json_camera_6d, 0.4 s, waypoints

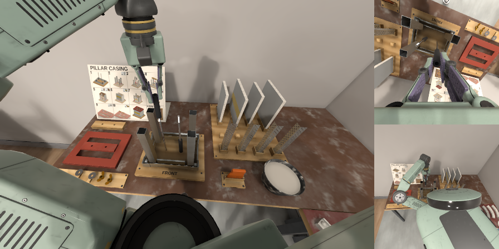R -96 -91 375, 0 68 73, -97 17 -16, 15. Base. Head -17 47. Camera 529, 0 -68 -73
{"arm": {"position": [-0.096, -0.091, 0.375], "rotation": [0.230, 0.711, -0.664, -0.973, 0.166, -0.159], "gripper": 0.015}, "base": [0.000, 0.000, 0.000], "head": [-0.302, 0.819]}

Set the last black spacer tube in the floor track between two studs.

{"arm": {"position": [-0.097, -0.020, 0.451], "rotation": [0.231, 0.711, -0.664, -0.973, 0.167, -0.160], "gripper": 0.010}, "base": [0.000, 0.000, 0.000], "head": [-0.302, 0.818]}
